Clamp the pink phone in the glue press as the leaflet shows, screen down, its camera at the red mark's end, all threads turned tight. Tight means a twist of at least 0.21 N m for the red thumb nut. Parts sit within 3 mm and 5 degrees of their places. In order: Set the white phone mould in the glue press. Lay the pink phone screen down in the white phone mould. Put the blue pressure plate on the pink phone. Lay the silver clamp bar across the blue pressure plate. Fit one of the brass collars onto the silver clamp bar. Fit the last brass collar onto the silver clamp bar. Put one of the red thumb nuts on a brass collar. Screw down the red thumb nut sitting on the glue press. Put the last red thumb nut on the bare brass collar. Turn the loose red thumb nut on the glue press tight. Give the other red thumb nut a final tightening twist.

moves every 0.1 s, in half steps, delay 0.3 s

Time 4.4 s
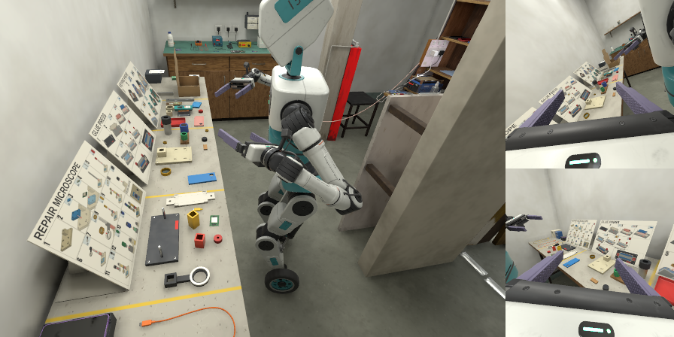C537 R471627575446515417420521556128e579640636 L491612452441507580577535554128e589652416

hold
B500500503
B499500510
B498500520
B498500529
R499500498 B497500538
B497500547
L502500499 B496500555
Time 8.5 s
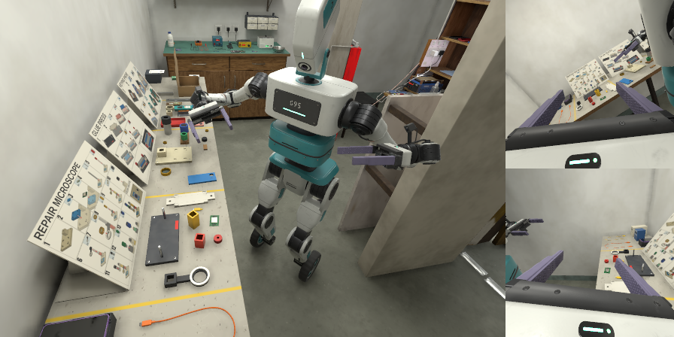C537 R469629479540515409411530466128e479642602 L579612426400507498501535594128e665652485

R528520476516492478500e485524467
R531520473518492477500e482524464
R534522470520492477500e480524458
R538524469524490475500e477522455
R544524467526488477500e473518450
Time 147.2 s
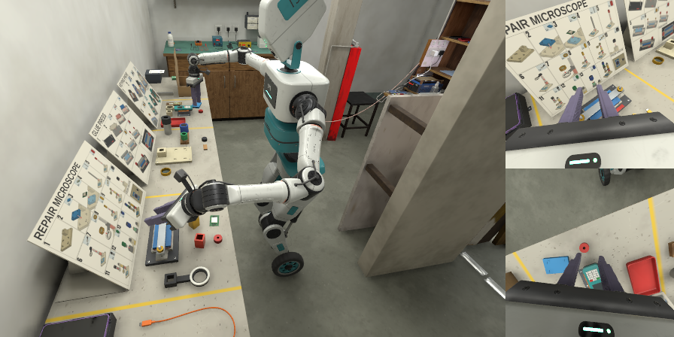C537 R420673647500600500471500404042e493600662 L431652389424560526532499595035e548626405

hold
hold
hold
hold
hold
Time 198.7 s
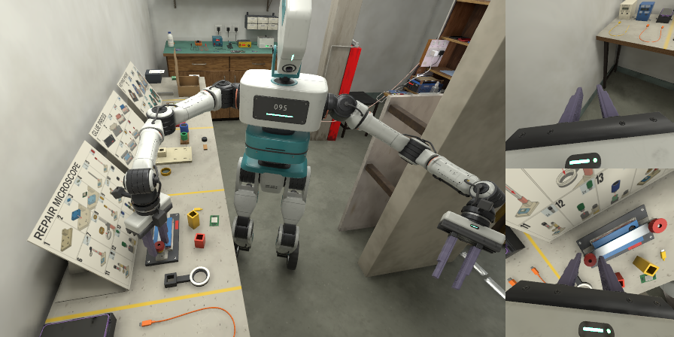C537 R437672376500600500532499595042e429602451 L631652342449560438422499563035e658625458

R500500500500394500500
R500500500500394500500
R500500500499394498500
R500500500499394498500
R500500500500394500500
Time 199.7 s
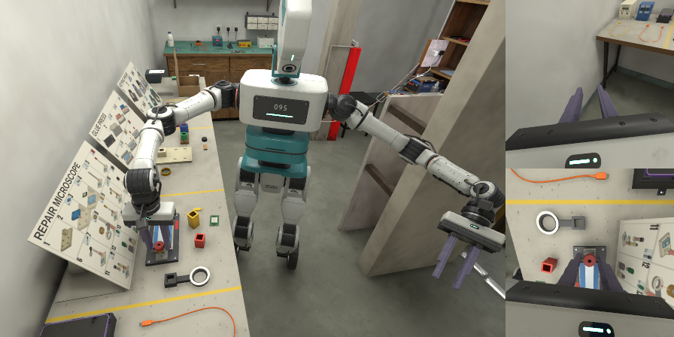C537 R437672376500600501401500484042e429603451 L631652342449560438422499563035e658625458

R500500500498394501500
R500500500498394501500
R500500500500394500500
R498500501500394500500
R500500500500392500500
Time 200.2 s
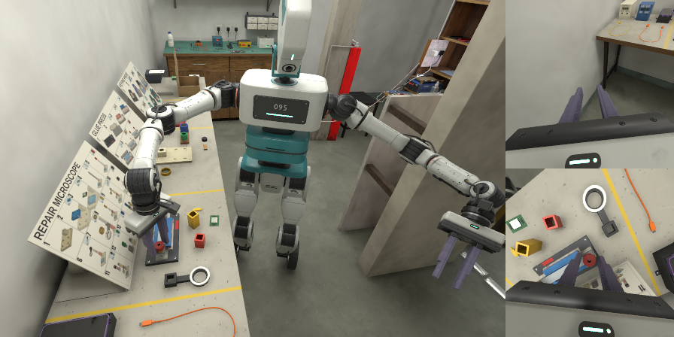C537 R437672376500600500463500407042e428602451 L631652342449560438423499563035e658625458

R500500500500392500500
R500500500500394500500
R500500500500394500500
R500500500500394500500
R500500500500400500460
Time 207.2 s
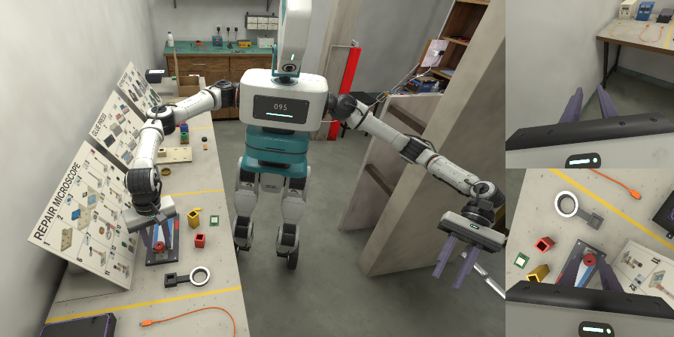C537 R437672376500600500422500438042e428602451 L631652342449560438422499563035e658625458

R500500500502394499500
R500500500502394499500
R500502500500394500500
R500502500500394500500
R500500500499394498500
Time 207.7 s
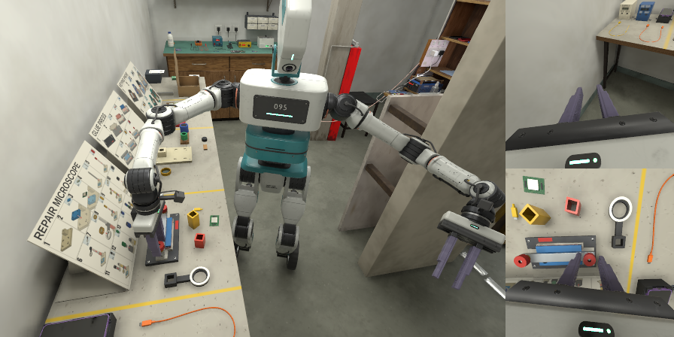C537 R436672376500600500513500401042e429602451 L631652342449560438423499563035e658625458

R500498500499394498500
R500500500500400500460
R500500500500430500460
R500500500500464500460
hold
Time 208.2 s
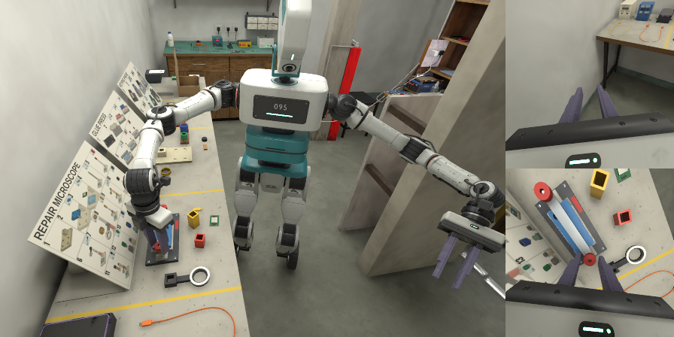C537 R437672376501600500592499460042e428603451 L631652342449560438423499563035e658625458

R500500500498498501500
R500500500498500501490
R500500500500500500490
R500500500500500500490
hold
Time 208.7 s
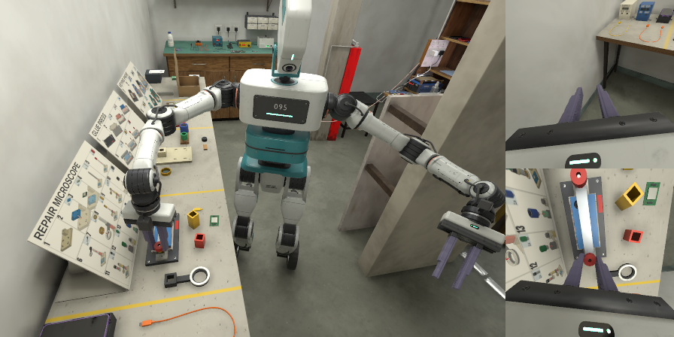C537 R437672376500600500600500494028e428603451 L631652342449560438422499563035e658625458

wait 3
R500500500500546500500
R500500500500590500500
R500500500502604499500
R500500500502606499500e502494499
R500500500500608500500
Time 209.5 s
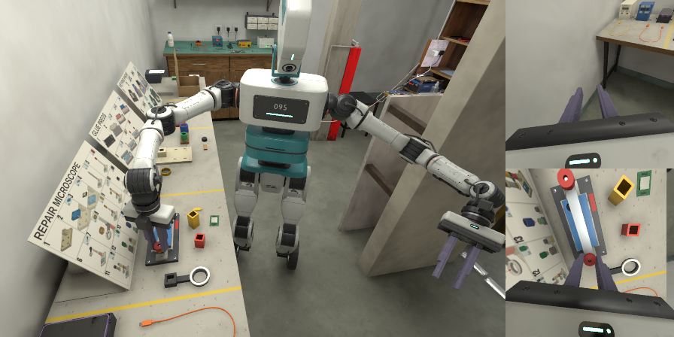C537 R437672376500600500595500470028e428603451 L631652342449560438422499563035e658625458

R500500500501606502500
R500500500501606502500
R499500498500606500500
R499500498500606500500
R499500498500608500500
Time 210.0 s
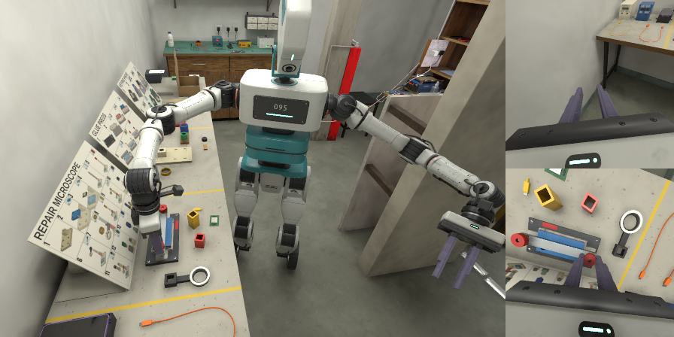C537 R436672376500600500524500403028e428602451 L631652342449560438422499563035e658625458

R499500498500608500500
R499500498500606500500
R499500498500606500500
R499498498500608500500
R499498498500608500500
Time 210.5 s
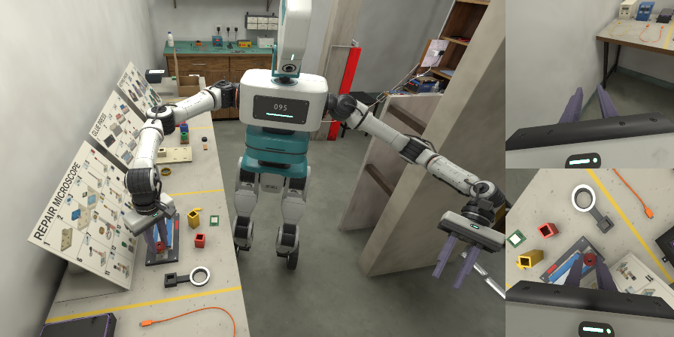C537 R437672376500600500429500429028e428602451 L631652342449560438422499563035e658625458

R499498496500606500500
R499498496500606500500
R499498496500608500500e502494499
R499498496500608500500
R499498496500606500500
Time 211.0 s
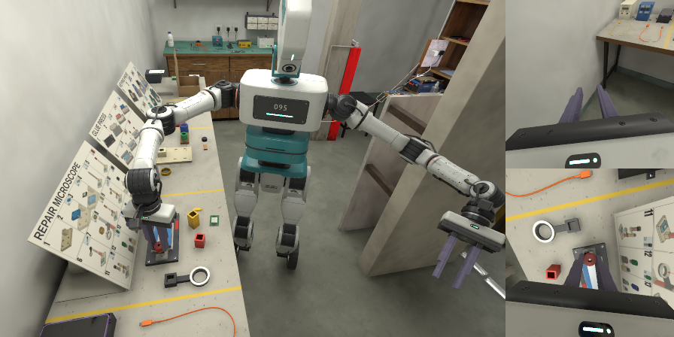C537 R437672377500600501403500524028e428602451 L631652342449560438422499563035e658625458

R497498497500606500500
R497498497501606502500
R497498497501608502500
R497498499501608502500
R497498499501606502500
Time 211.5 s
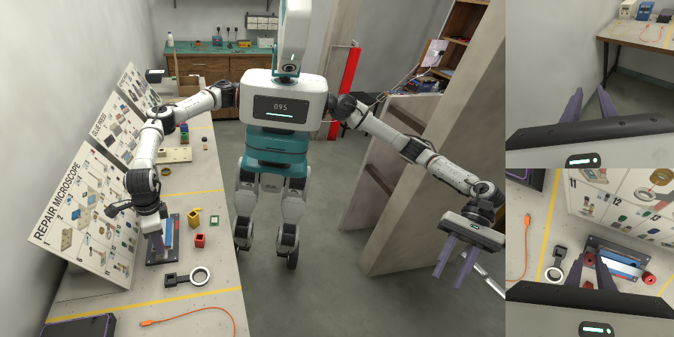C537 R437672376501600501470500596028e428602451 L631652342449560438422499563035e658625458

R497498499501606502500
R497498499501608502500
R497498499500602500514
R497498499500570500500
R497498499500536500500
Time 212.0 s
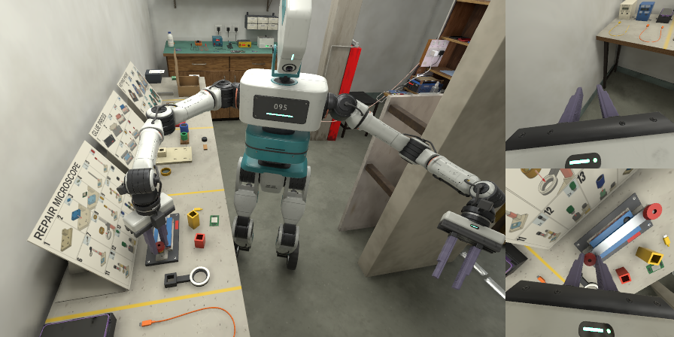C537 R437672376500600500567500575028e428602451 L631652342449560438422499563035e658625458

R497498499500514500500
hold
hold
hold
hold
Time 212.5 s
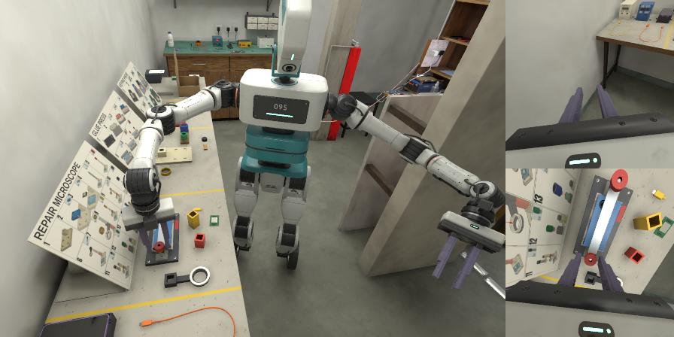C537 R436672376500600500593500537042e428602451 L631652342449560438423499563035e658625458

R501500502500454500500
R501500502500408500500
R500500500500394500500e501494497
R500500500500394500500
R500498500500394500500
R500500500500394500500
R500502500498394501500
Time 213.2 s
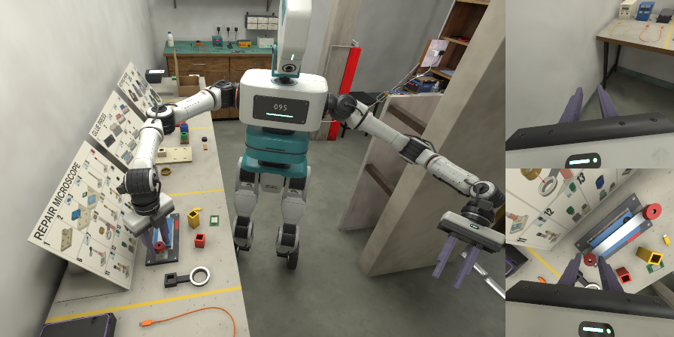C537 R436672376501600500551500586042e428602451 L631652342449560438422499563035e658625458

R500500500498394501500
R500500500500394500500
R500500500500392500500
R499500498500392500500
R499500498500394500500
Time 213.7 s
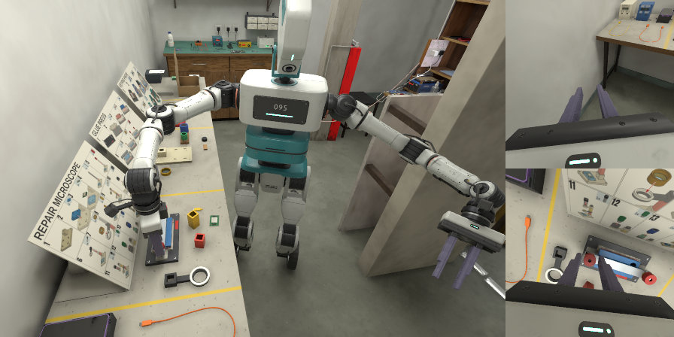C537 R437672376500600500453500588042e428602451 L631652342449560438423499563035e658625458

R500500500500394500500
R500500500499394498500
R500500500499394498500
R500500500498394501500
R500500500498394501500
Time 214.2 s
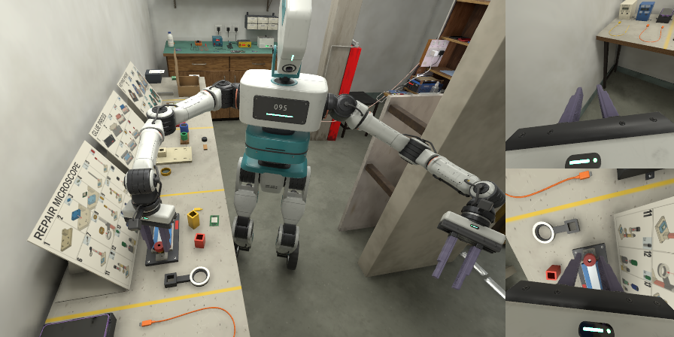C537 R437672376500600500400500504042e429602450 L631652342449560438422499563035e658625458

R500500500500394500500
R500500500500394500500
R500500500500392500500
R500500500500392500500
R500500500500394500500
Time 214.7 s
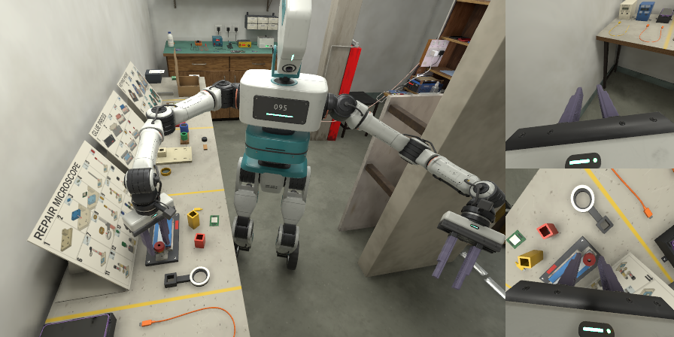C537 R437672376500600500444500417042e428602451 L631652342449560438422499563035e658625458

R500500500500394500500
R500500500500394500500
R500500500500394500500
R500500500500394500500
R500500500500394500500
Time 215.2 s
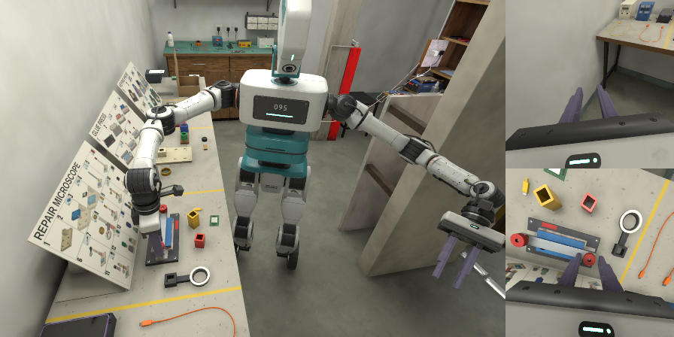C537 R437672376500600500543500410042e428603451 L631652342449560438423499563035e658625458

R500500500500400500460
R500500500500430500460
R500500500500464500460
R500500500500486500462
hold
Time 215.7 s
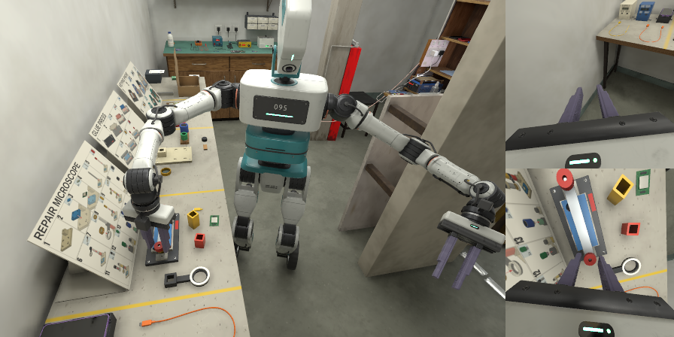C537 R436672376501600500599499484042e428603451 L631652342449560438422499563035e658625458

hold
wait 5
R498500501501546502500
R498500501501592502500
R500500500501604502500e501492497
R500500500500606500500
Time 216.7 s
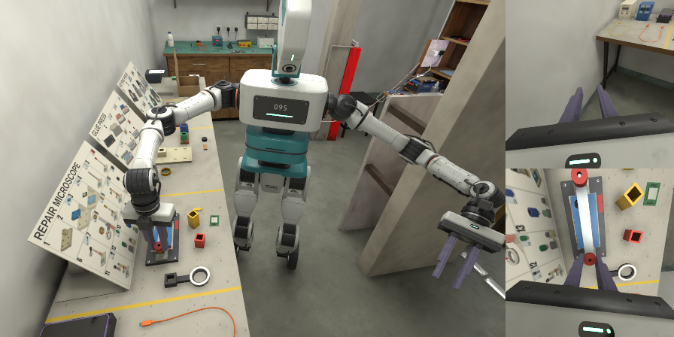C537 R437672376501600500599499489028e428603451 L631652342449560438422499563035e658625458

R500500500502606499500
R500500500502606499500
R500500500500606500500
R500500500501606502500
R502500499501608502500
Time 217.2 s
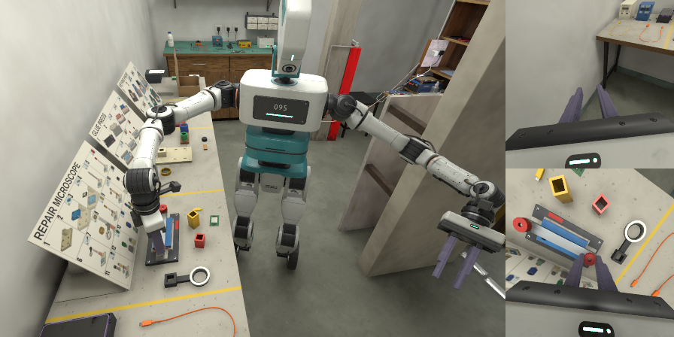C537 R436672376501600500544500410028e428602451 L631652342449560438423499563035e658625458

R501500497500608500500
R501500497500606500500
R501500497500606500500
R501500497500606500500
R501500496500606500500
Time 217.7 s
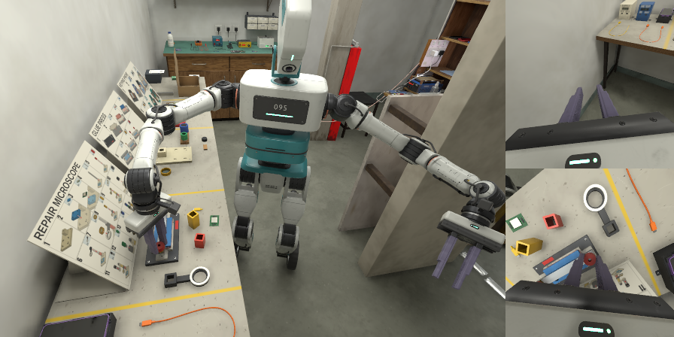C537 R436672376500600500445500416028e428602451 L631652342449560438423499563035e658625458

R501500496500606500500
R499500496498608501500
R499500496498608501500
R499500496498606501500
R499500496498606501500
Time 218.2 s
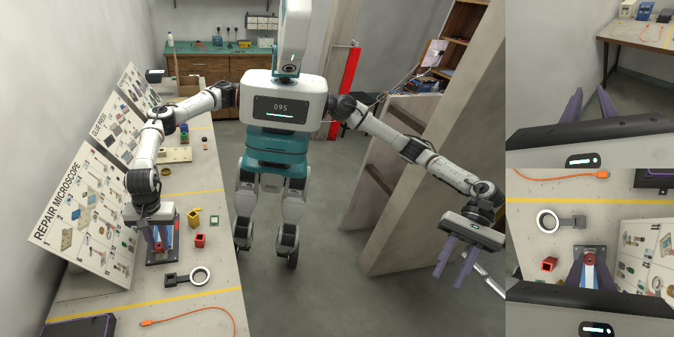C537 R437672377500600501400500503028e429602450 L631652342449560438422499563035e658625458

R499500496501606502500e502492499
R497500497501608502500
R497500497501608502500
R497500497501606502500
R497498497501606502500
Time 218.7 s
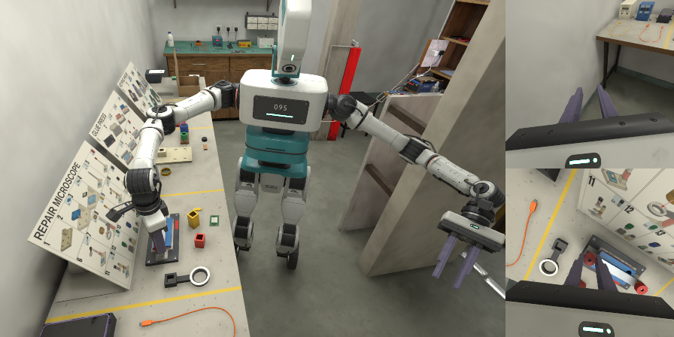C537 R437672376501600501451500587028e428602451 L631652342449560438422499563035e658625458

R497498499501608502500
R497498499501608502500
R497498499500606500500
R497498499500600500514
R497498499500570500500
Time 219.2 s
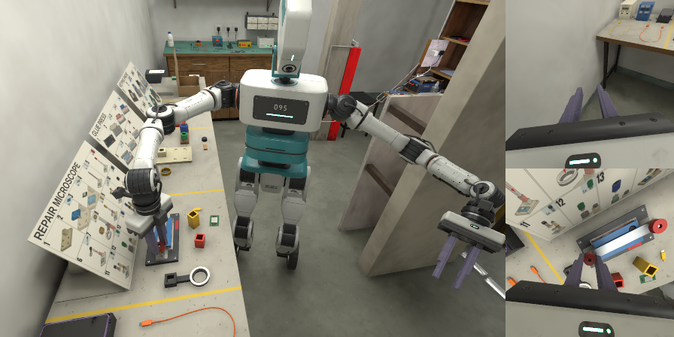C537 R437672376500600500550500587028e428602451 L631652342449560438422499563035e658625458

R498498501500536500500
R501500502500514500500
hold
hold
hold
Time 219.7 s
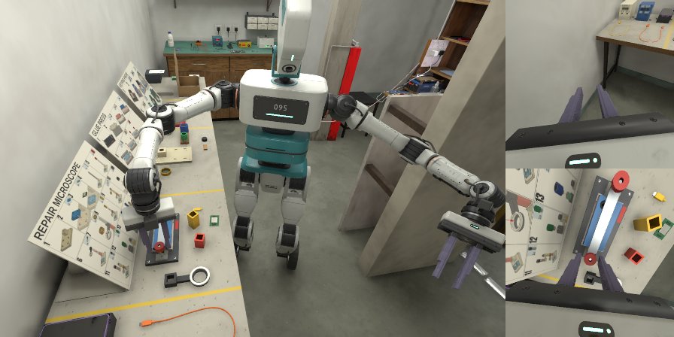C537 R437672376500600500592500538042e428601451 L631652342449560438423499563035e658625458

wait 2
R500500500500456500500
R500500500500412500500
R500500500500400500500
R500500500500398500500
R500500500500396500500
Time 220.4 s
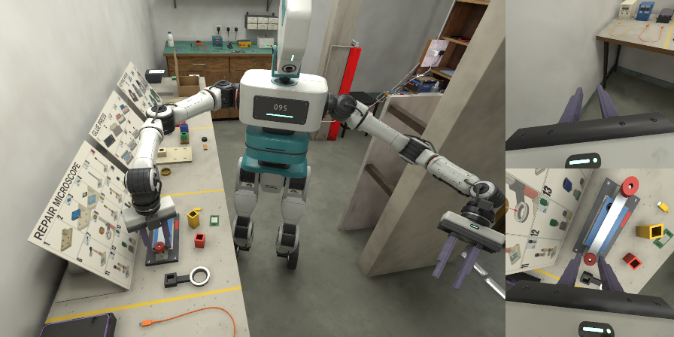C537 R437672376500600500581500559042e428602451 L631652342449560438422499563035e658625458

R500500500500398500500
R499500498500398500500
R499500498498398501500
R500500500498398501500
R498500501500398500500
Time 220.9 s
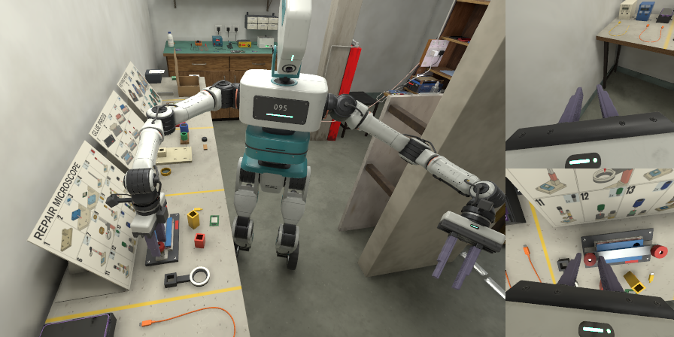C537 R437672376500600501496499600042e428602451 L631652342449560438422499563035e658625458

R500500500500398500500
R500500500500398500500
R500500500500398500500
R500500500499398498500
R500500500499396498500
